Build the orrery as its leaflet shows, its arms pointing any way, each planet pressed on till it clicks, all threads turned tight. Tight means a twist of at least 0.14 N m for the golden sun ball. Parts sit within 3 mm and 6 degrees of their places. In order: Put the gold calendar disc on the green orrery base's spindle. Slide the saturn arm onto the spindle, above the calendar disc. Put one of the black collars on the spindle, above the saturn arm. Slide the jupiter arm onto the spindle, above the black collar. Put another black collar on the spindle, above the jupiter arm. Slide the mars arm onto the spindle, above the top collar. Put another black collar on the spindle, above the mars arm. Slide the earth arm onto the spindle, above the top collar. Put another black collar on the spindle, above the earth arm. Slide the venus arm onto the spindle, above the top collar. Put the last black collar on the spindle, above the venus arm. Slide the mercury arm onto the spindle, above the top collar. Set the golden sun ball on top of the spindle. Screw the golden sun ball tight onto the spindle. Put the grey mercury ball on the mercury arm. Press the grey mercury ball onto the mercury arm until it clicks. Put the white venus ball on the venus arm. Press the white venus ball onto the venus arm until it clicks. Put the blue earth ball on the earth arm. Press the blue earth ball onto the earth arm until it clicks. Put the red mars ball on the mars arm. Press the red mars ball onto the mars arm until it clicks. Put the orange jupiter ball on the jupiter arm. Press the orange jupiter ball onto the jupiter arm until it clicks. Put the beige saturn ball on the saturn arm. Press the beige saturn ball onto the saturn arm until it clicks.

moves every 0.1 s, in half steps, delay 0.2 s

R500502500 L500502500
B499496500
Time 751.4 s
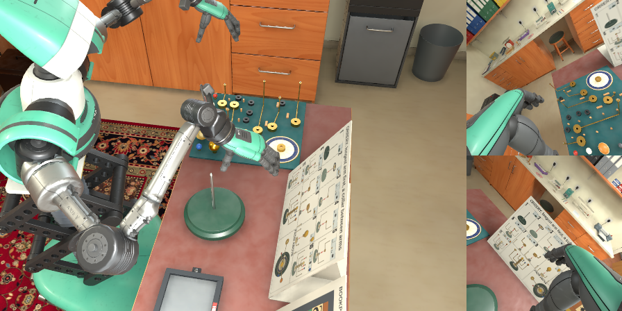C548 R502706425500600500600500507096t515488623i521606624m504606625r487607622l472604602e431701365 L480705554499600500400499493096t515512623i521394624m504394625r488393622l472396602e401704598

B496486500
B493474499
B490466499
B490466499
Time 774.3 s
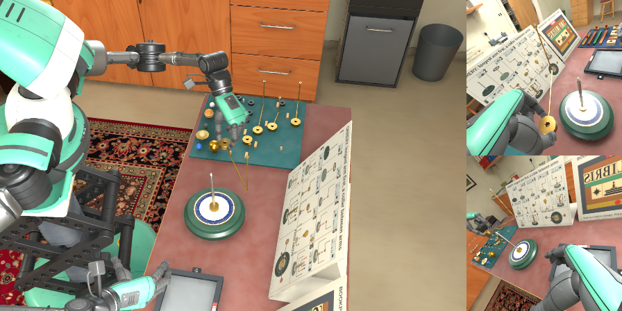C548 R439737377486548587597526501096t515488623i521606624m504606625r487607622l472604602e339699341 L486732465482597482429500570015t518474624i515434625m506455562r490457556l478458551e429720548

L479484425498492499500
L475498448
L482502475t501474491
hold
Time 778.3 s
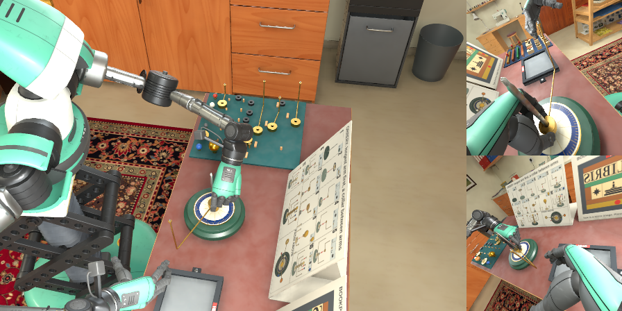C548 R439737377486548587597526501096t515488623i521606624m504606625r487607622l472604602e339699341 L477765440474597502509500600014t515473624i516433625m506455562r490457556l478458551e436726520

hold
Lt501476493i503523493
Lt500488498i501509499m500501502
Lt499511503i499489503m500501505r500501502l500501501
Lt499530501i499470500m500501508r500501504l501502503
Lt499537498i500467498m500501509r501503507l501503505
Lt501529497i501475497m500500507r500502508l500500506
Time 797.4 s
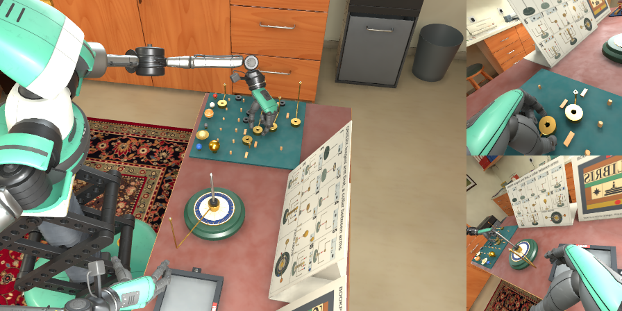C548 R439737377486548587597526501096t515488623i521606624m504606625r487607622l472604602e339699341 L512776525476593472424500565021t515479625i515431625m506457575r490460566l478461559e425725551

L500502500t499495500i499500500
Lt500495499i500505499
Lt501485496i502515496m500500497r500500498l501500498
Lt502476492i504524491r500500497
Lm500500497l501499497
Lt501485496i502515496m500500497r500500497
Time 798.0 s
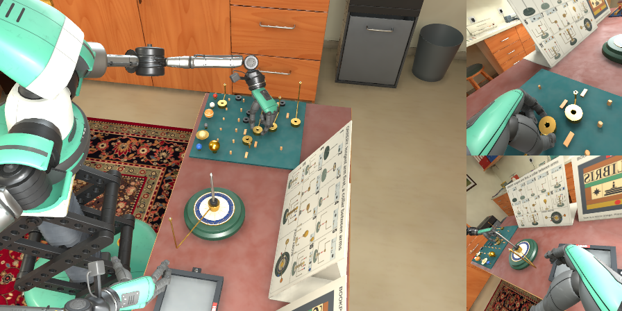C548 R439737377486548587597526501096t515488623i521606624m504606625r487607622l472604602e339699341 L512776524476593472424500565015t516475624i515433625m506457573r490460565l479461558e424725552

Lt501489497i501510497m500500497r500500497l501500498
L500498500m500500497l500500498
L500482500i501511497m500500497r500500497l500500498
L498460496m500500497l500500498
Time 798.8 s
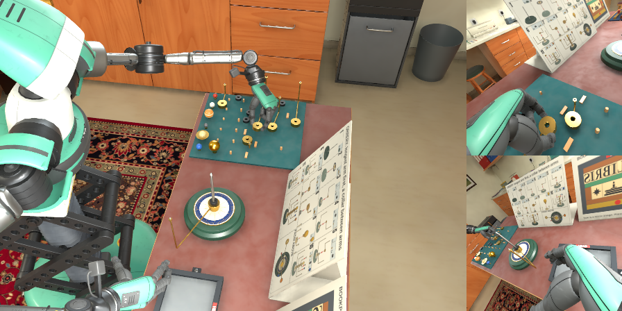C548 R439737377486548587597526501096t515488623i521606624m504606625r487607622l472604602e339700341 L510767521476593472424500565015t516475624i515433625m506456566r490460559l479460553e422723556

L466452409t502479494i503520493m500499498r500499499l500499499
L467450411t503476493i504523492
L467450411t503474492i504525491m500499499
L469450409r499499499
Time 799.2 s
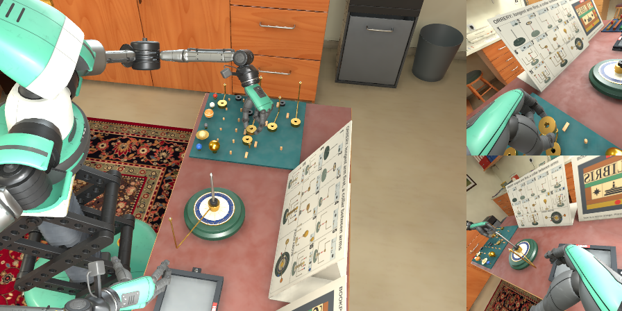C548 R439737377486548587597526501096t515488623i521606624m504606625r487607622l472604602e339699341 L504755502476593472424500565015t515475624i516434625m506456563r490459557l478459552e420723558

L467452408
L466452409r499499499
L467450411e524484481
L467450411
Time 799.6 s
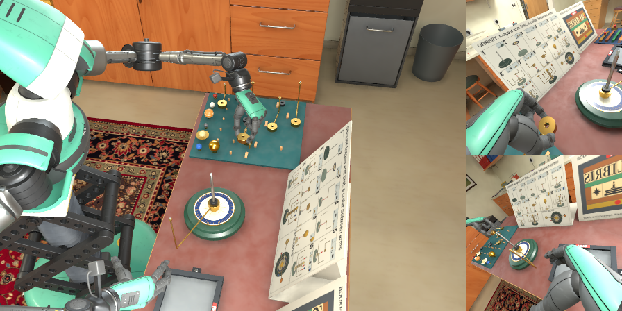C548 R439737377486548587597526501096t515488623i521606624m504606625r487607622l472604602e339699341 L497744483476593472424500565015t515474624i515434625m506455562r490458556l478458551e423722555

L467450411
L466452409
L466456412
L465464417
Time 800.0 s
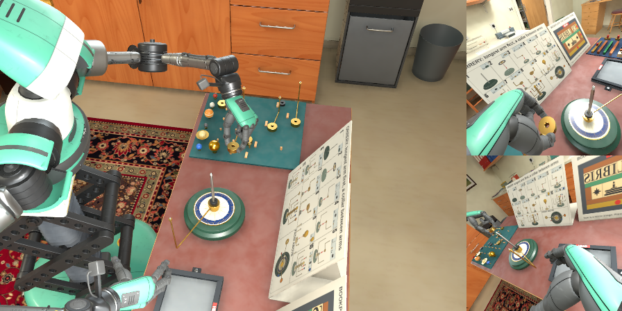C548 R439737377486548587597526501096t515488623i521606624m504606625r487607622l472604602e339699341 L490733463476593472424500565015t515474624i515434625m506455562r489458556l478458551e430719548

L465478432498500499500
L469494453
L481502476
hold
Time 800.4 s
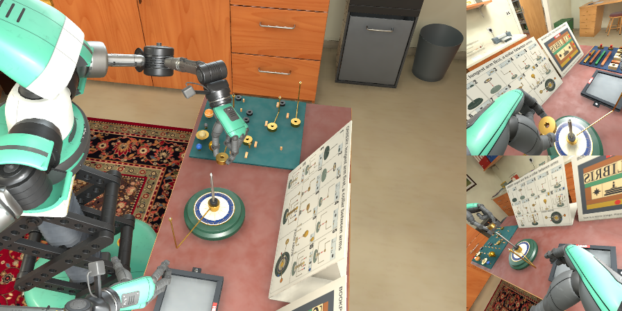C548 R439737377486548587597526501096t515488623i521606624m504606625r487607622l472604602e339700341 L483726447476593471424500565015t515474624i515434625m506455562r489458556l478458551e434717541

hold
hold
L489502488
L478504479
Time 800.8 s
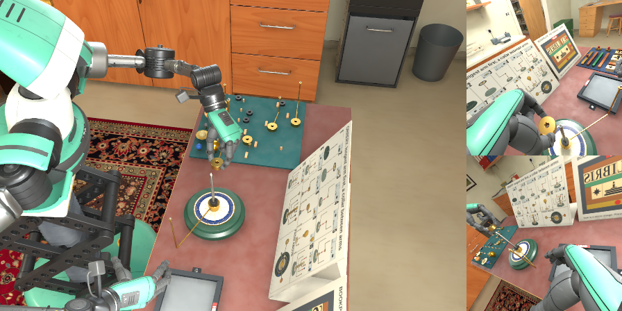C548 R439737377486548587597526501096t515488623i521606624m504606625r487607622l472604602e339700341 L482726445476593471424500565015t515474624i515434625m506455562r489458556l478458551e434718540

L478508479
L486510486
L494510492
L498510499
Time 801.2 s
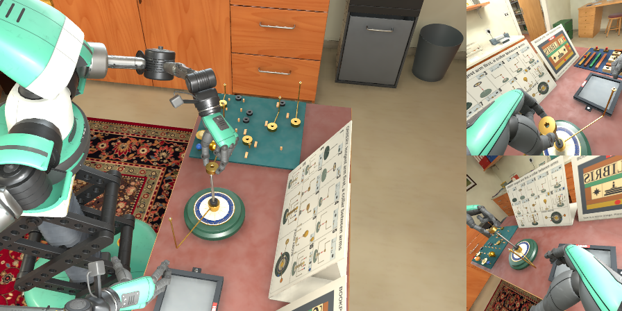C548 R439737377486548587597526501096t515488623i521606624m504606625r487607622l472604602e339700341 L478727441476593471424500565015t515474624i515434625m506455562r489458556l478458551e434719539

L500510500
L499510502
hold
hold
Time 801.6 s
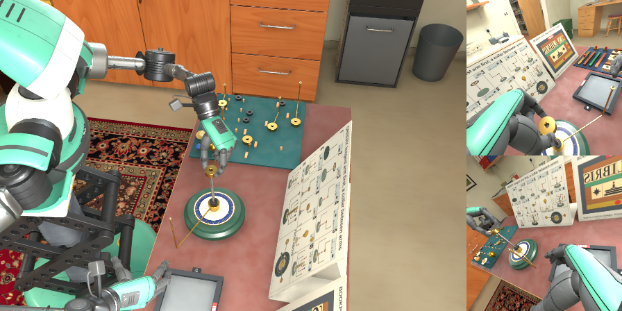C548 R439737377486548587597526501096t515488623i521606624m504606625r487607622l472604602e339700341 L478729441476593471424500565015t515474624i515434625m506455562r489458556l478458551e434720539

hold
L500522500e499500504
L501546498
L500562500
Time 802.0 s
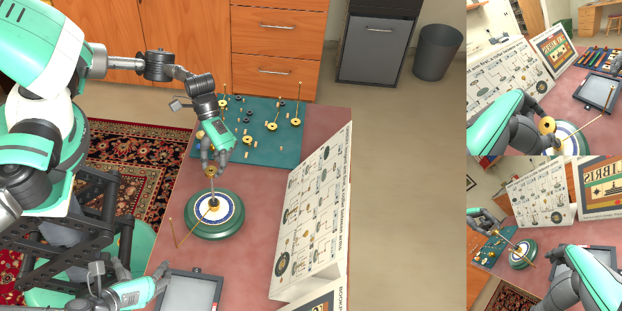C548 R439737377486548587597526501096t515488623i521606624m504606625r487607622l472604602e339700341 L478731441476593471424500565015t515474624i515434625m506455562r489458556l478458551e434720540

L500568500
L500572500
L499572502
L499566502
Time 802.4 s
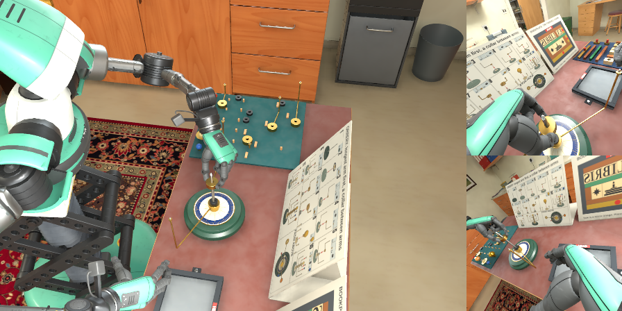C548 R439737377486548587597526501096t515488623i521606624m504606625r487607622l472604602e338700341 L478745441476593471424500565015t515474624i515434625m506455562r489458556l478458551e430726541

L500560500
L502546501
L502532501
L499516502
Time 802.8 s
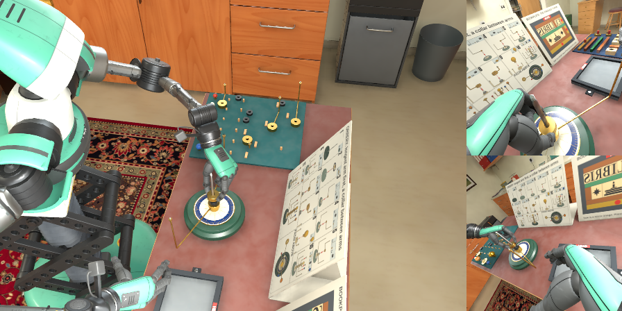C548 R439737377486548587597526501096t515488623i521606624m504606625r487607622l472604602e338700341 L478757441476593471424500565015t515474624i515434625m506455562r489458556l478458551e427731541

hold
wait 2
L500504500t501479493i504522493r500499500
Lt501488498i502507499m500500502
Lt500509503i500488503m500502504r500500502l500501501
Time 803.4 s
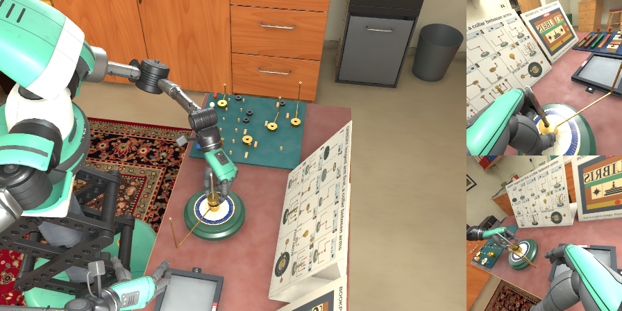C548 R439737377486548587597526501096t515488623i521606624m504606625r487607622l472604602e339700341 L477759441476593471424500565015t516474624i515434625m506455562r489458556l478458551e427732541

Lt499527502i499470501m500501508r500501503l500500503
Lt499535498i500468499m500499507r500502505l500501504
Lt500528496i501475496m500500506r500502508l501502506
Lt500515496i500486496m500501505l501502505
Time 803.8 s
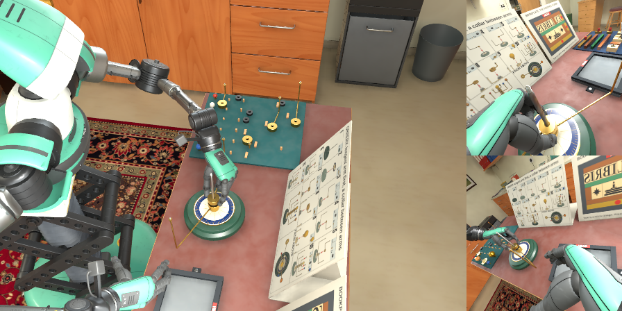C548 R439737377486548587597526501096t515488623i521606624m504606625r487607622l472604602e339700341 L478759441476593471424500565040t515490627i515414628m506456568r490458558l478459553e427732541

Li500493498
Lm500500502
Ll500500501
L503494503t500491501i500511502
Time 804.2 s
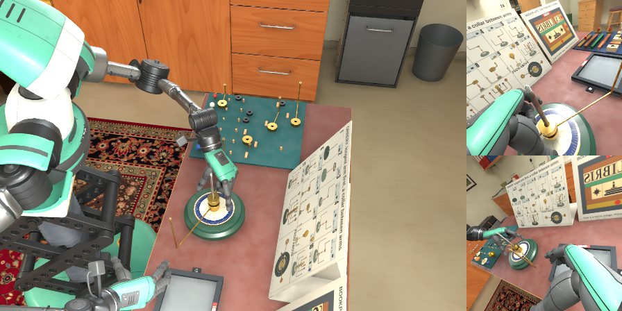C548 R439737377486548587597526501096t515488623i521606624m504606625r487607622l472604602e339700341 L477759441476593471424500565071t515511623i515394624m506457574r490460565l478461559e427732541

L508474509t500485502
L512456517t500485499i500512501
L513446521t500487492i500512492l501500500
L514442527t500488485i500511489e513464513
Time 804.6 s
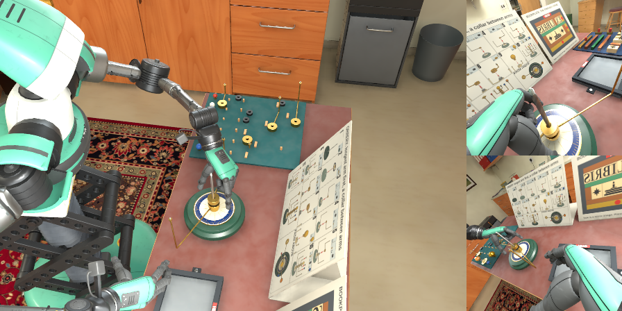C548 R439737377486548587597526501096t515488623i521606624m504606625r487607622l472604602e339700341 L479755442476593471424500565056t515501624i515404626m506456574r490460566l478461559e428729542

L512440536502500501500t501490485i501511483
L509438546503500500500t501491489i501510488
L502442554i501509493
L498446566501500498500t500497498i500504498
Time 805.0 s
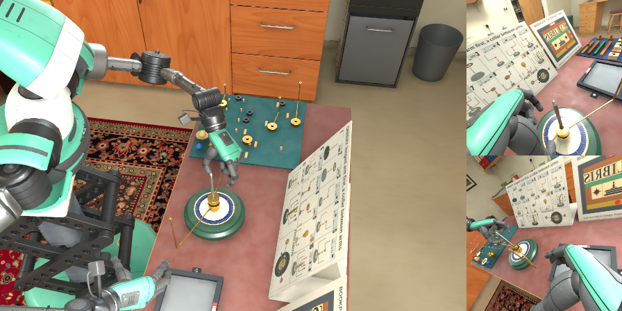C548 R439737377486548587597526501096t515488623i521606624m504606625r487607622l472604602e339699341 L481742449476593472424500564033t516486610i516420611m506456574r490460566l479461559e429723546

L492450576503500497500t500498500
L485458587504502498500t500495499i500504499m500500499r500500499l500500499
L483470593504502498500t500497500i500501500m499500500r500500501l500500501
L487482598504500498500t501496499i501505499m500500499r500500499l500500499
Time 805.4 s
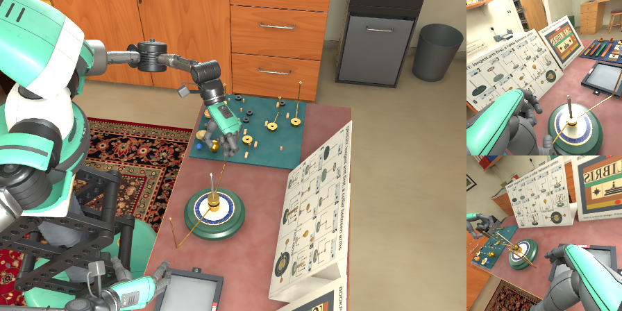C548 R439737377486548587597526501096t515488623i521606624m504606625r487607622l472604602e339699341 L480731464478594473424501564025t516481607i516426607m506456574r490460566l479461559e424718556

L494496601504500498500t500502501i500499501m500500501r500500501l500500501
L500510601504500498500t500500499i500502500m501500500
L507522599504500498500t500501500i500498501
L511532597504502498500e453486539
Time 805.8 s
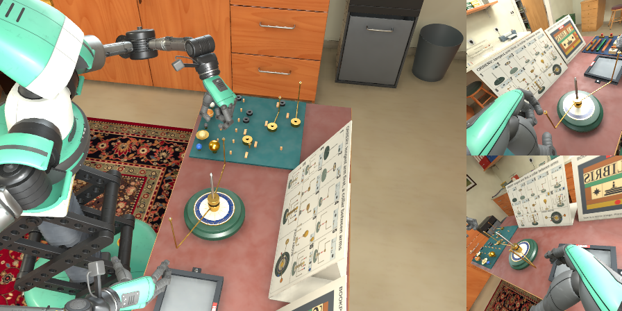C548 R439737377486548587597526501096t515488623i521606624m504606625r487607622l472604602e339699341 L478727485480595476424500565021t516478606i517429607m506456574r490460566l478461559e413716568

L516542594505502497500i500498500m499500500
L523550589505500497500
L525556586504500498500
L526560581504500498500
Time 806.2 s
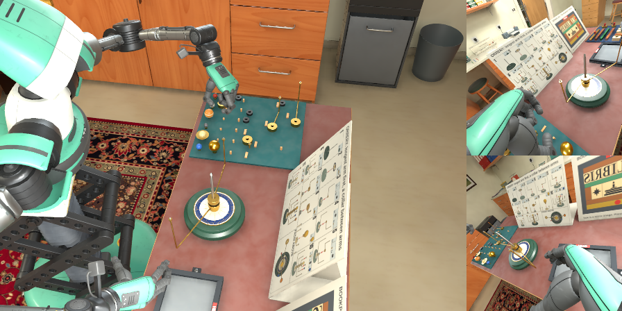C548 R439737377486548587597526501096t515488623i521606624m504606625r487607622l472604602e339700341 L481734505482596479424500565022t517479606i517428608m506456574r490460566l478461560e403714575

L527564577504500498500
L530566574505500497500
L532568571
L533570566503500497500
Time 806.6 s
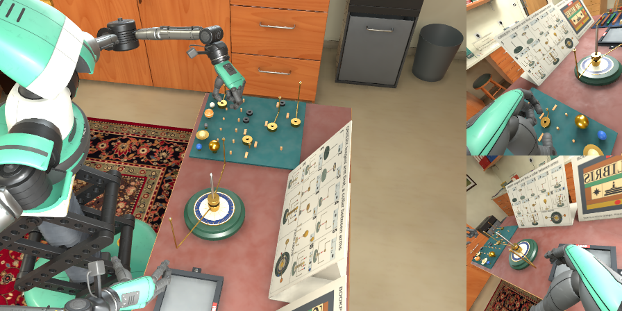C548 R439737377486548587597526501096t515488623i521606624m504606625r487607622l472604602e339700341 L486747523483597481424500565022t517479606i517427607m506456574r490460566l478461560e400716576

L533572561503500497500
L530570548504500498500
L525560526
L518542510
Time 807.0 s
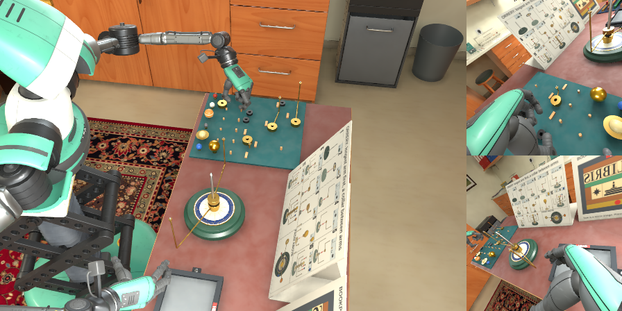C548 R439737377486548587597526501096t515488623i521606624m504606625r487607622l472604602e339699341 L493762537485597483424500565022t517479606i517427607m506456574r490460566l478461560e402720573

L509522502
hold
L500502500501498498500
hold
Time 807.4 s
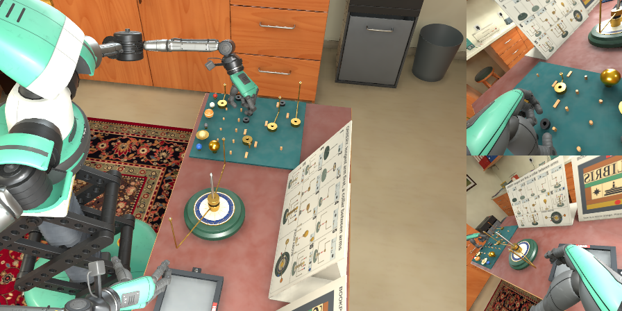C548 R439737377486548587597526501096t515488623i521606624m504606625r487607622l472604602e339699341 L497769539485598484424499565022t517479606i517427607m506456574r490460566l478461560e404723571

hold
L510518498
L522536495500500497500
L525544495
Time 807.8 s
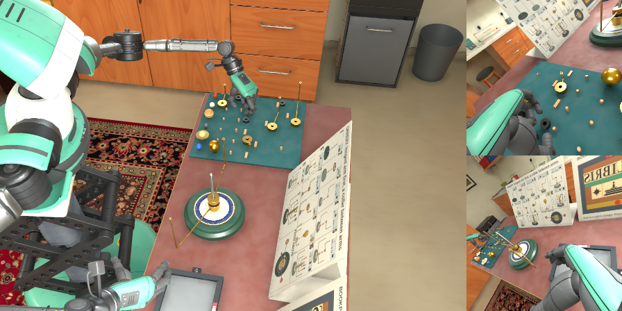C548 R439737377486548587597526501096t515488623i521606624m504606625r487607622l472604602e339699341 L497769539486598484424499565022t517479606i517427607m506456574r490460566l478461560e405723570

L519542495t500498500i500502500
L510538498t500497499i500503499r500500499l501500499e512506489
L503532500500500500500t500498500i500502500r501500500l501500500e507502495
L502518501t500497499i500503499m500500499r500500499l500500499
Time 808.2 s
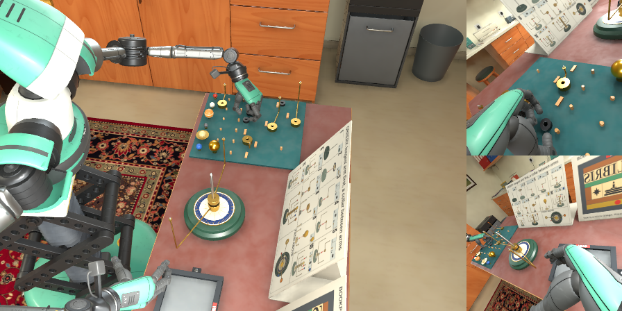C548 R439737377486548587597526501096t515488623i521606624m504606625r487607622l472604602e339699341 L501778538487598484424500565021t517478606i517428607m506456574r490460566l478461560e409726566

Lt501492499i501508498m501500497r500500497l500500498
Lt501488497i502512496
Lt500501501i500498501m500500501r500500501l500500501
Lt499506502
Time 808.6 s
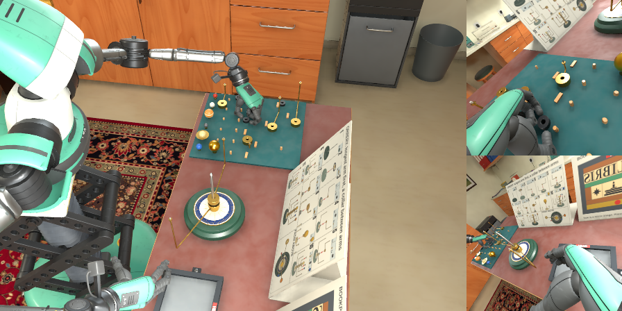C548 R439737377486548587597526501096t515488623i521606624m504606625r487607622l472604602e339700341 L502781538487598484424500564013t517473605i518434606m506456572r490460564l479461558e409726566

Lt499507503i499492503
Lt500502502i500503501
L497504500t500499502i500504501
L499504502t500498501i500505500
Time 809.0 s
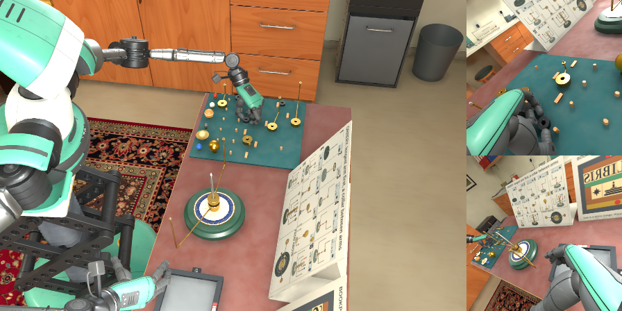C548 R439737377486548587597526501096t515488623i521606624m504606625r487607622l472604602e338700341 L502781538487598484424500565015t517474605i517430607m506456574r490460566l478461560e409726566

Lt500497500i500505500
Lt500497500i500505500
hold
Lt500501500i500501499
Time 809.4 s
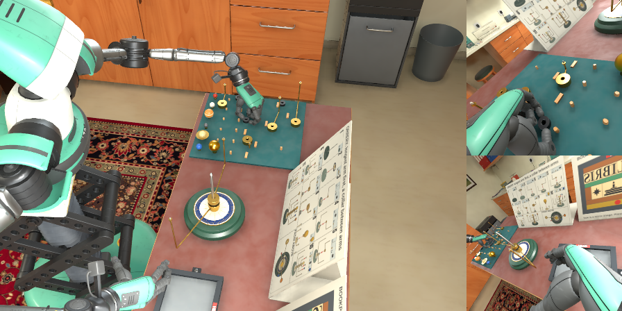C548 R439737377486548587597526501096t515488623i521606624m504606625r487607622l472604602e339700341 L502780538487598484424500565010t517472606i518436608m506456574r490460566l478461560e409726566

Lt500499499i500503498m500500499r500500499l501500499
Lt500497498i501505497m500500497r500500497l501500497
Li501504498
L498498499t500496499i501505498m500500497r500500497
L498482499m500500497r500500497l501500497
L501462496t500498500i501505499m500500497
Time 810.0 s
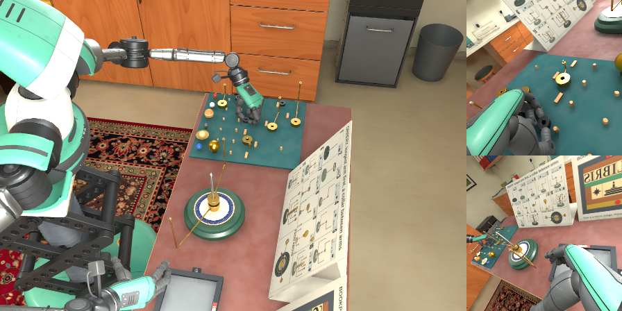C548 R439737377486548587597526501096t515488623i521606624m504606625r487607622l472604602e339700341 L502781538487598484424500565008t518470606i518437607m506456571r490460563l479461557e409726566

L502440478t500499500i500503499m500500497r500500497
L504426457r500499498l500499499
L504426439t500500499
L504432426r500499500
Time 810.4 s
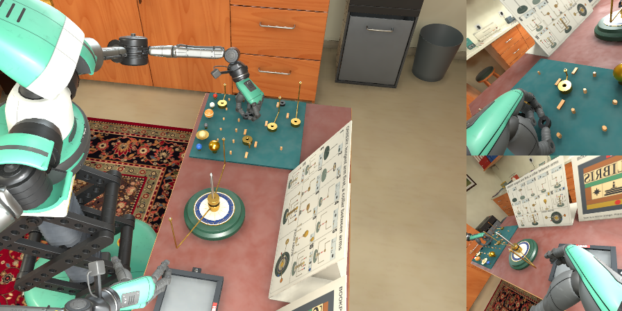C548 R439737377486548587597526501096t515488623i521606624m504606625r487607622l472604602e339700341 L502771535487598484424500565008t518470606i518437608m506456567r490460560l479461554e409723567

L502436419
L501436418
L496438417e526480488
L493442414
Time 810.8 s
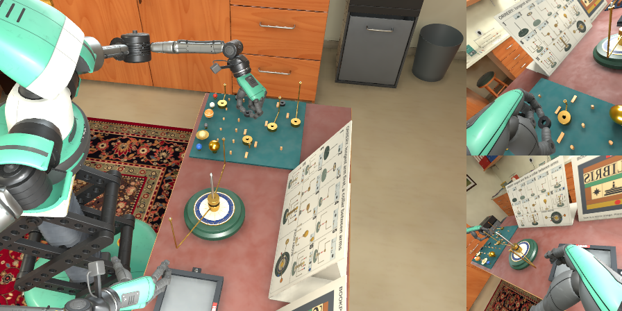C548 R439737377486548587597526501096t515488623i521606624m504606625r487607622l472604602e339700341 L503756519487598484424500565008t518470606i518437608m506456567r490459560l479460554e414721565

L490444414m500500501l500500501
L489448413
L486452410
L481456409
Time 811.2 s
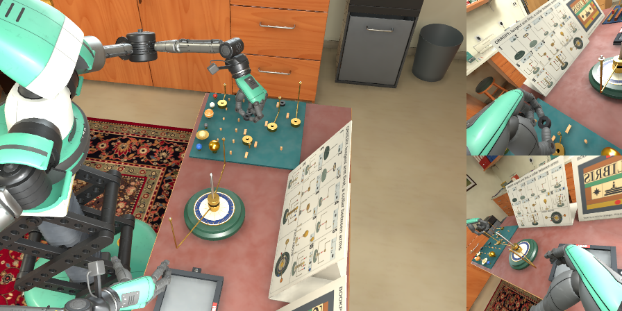C548 R439737377486548587597526501096t515488623i521606624m504606625r487607622l472604602e339699341 L502743501487598484424500565008t518470606i518438608m506457567r490459560l479460554e420718561

L476460407
L471464406
L468470406
L466476407e531486463
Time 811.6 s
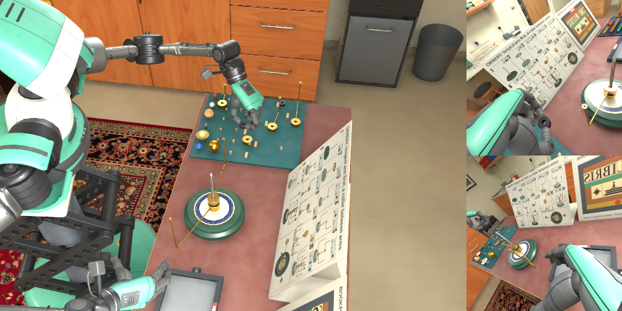C548 R439737377486548587597526501096t515488623i521606624m504606625r487607622l472604602e339699341 L498733481487598484424500565008t518470606i518438608m506457568r490459560l479460555e427716554

L461484406
L454490408
L450500412
L454506421
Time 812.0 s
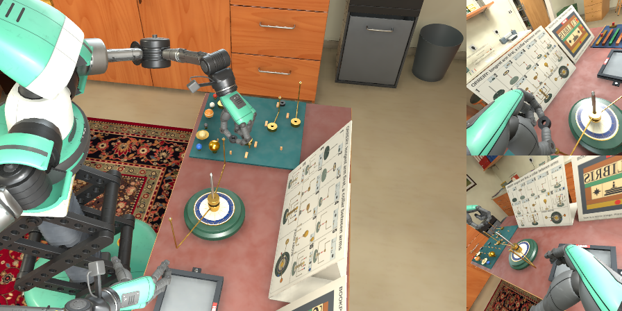C548 R439737377486548587597526501096t515488623i521606624m504606625r487607622l472604602e339699341 L490728461487598484424500565008t518470606i518438608m506457568r490459560l479460555e433715546

L462516440
L471520460
L484516482
hold
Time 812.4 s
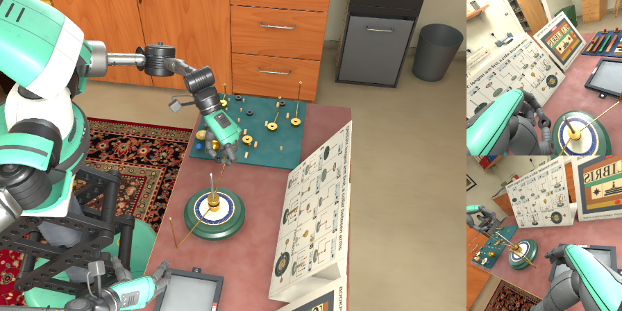C548 R439737377486548587597526501096t515488623i521606624m504606625r487607622l472604602e339699341 L481730445487598484424500565008t518470606i518438608m506457568r490459560l479460555e435716539

hold
hold
L493504489
L487506481
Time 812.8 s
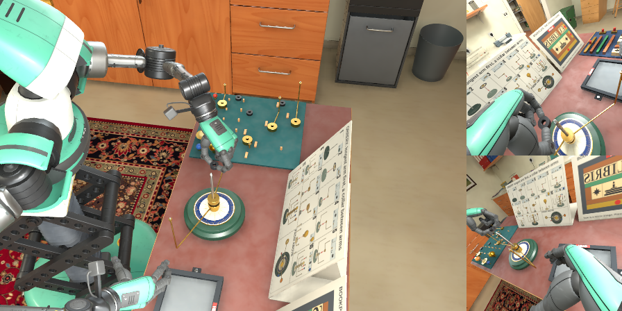C548 R439737377486548587597526501096t515488623i521606624m504606625r487607622l472604602e339699341 L480731444487598484424500565008t518470606i518438608m506457568r490459560l479460555e435717539

L487508481
L493510489
L497510497
L499510502
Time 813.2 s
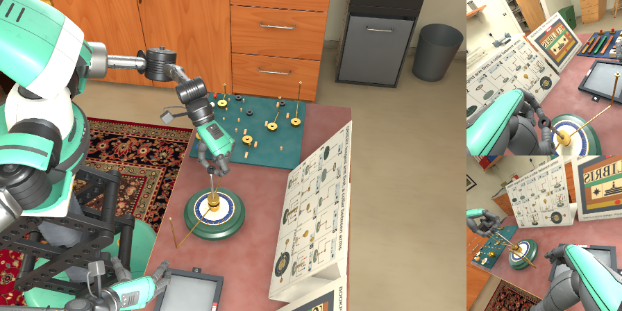C548 R439737377486548587597526501096t515488623i521606624m504606625r487607622l472604602e339699341 L478732441487598484424500565008t518470606i518438608m506457568r490459560l479460555e436717537

L500510500
L500510500
L500508500
hold
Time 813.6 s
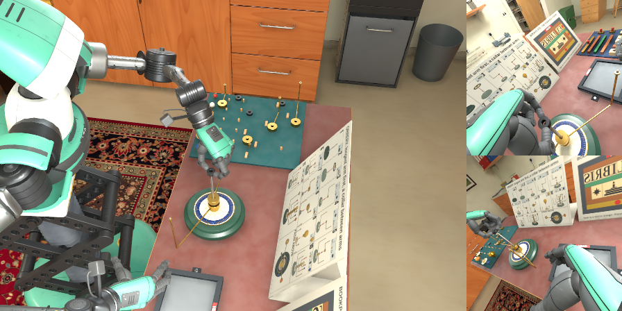C548 R439737377486548587597526501096t515488623i521606624m504606625r487607622l472604602e339699341 L477734441486598484424500565008t518470606i518438608m506457568r490459560l479460555e435718537

hold
hold
L500518500497500503500
L500536500491500508500
L502548501484500513500
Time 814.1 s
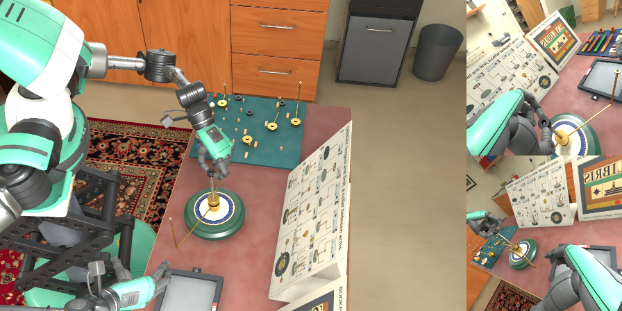C548 R439737377486548587597526501096t515488623i521606624m504606625r487607622l472604602e339699341 L478735441486598484424500565008t518470606i518438608m506457568r490459560l479460555e435719538

L502552501479500516500e479532516
L502560501485500511500
L502568501493500505500
L500568500
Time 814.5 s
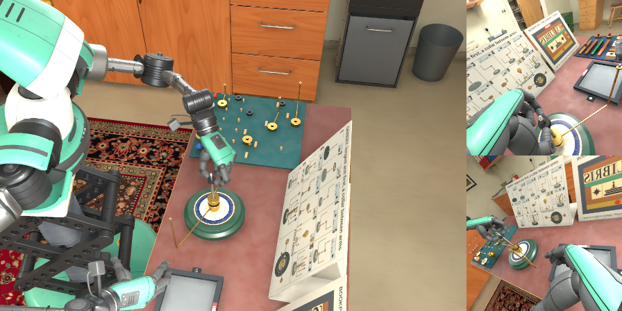C548 R439737377486548587597526501096t515488623i521606624m504606625r487607622l472604602e339700341 L477745440477593473424500565008t518471606i518438608m506457568r490459560l479460555e430726540

L499562502
L500546503
L502530501t499499500
L502514501i500501500
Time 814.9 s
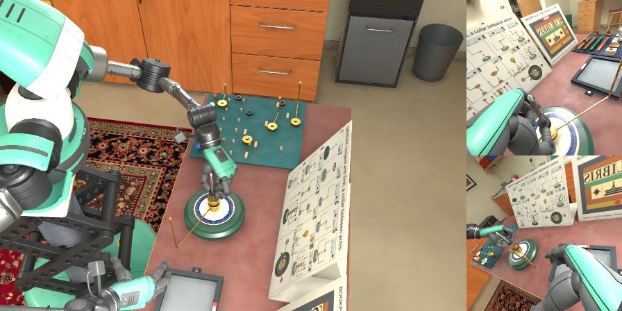C548 R439737377486548587597526501096t515488623i521606624m504606625r487607622l472604602e338700341 L477758440476593471424500565008t518471606i518438608m506457568r490459560l479460555e427731541

Lt500501500i500499500
Lt500502500i500498500
Lt500503500i500498500
L500500500t500503500i500497500
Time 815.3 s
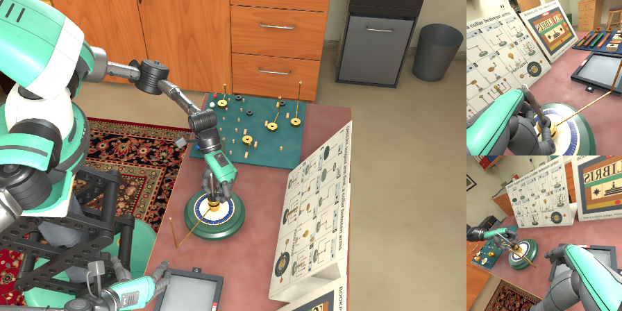C548 R439737377486548587597526501096t515488623i521606624m504606625r487607622l472604602e338700341 L477760440476593471424500565009t518471606i518437608m506456568r490459560l479460555e426732541

L500494500t499505501i499494500m500500501r500500501l500500501
L498484499t499504500i499494500m500500504r500500502l500500502
L498480499t499501500i499497500m500500505l500501503
L498486499r500500502
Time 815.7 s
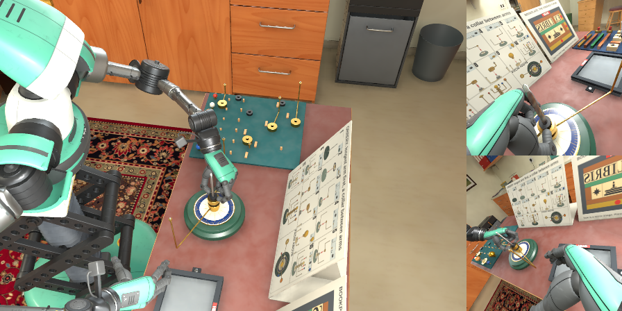C548 R439737377486548587597526501096t515488623i521606624m504606625r487607622l472604602e339700341 L477759440476593471424500565016t518475607i517432608m506457568r490459561l478460555e427731541

Lm500500503r500500502l501501503
L500502500
Lr500500502
hold
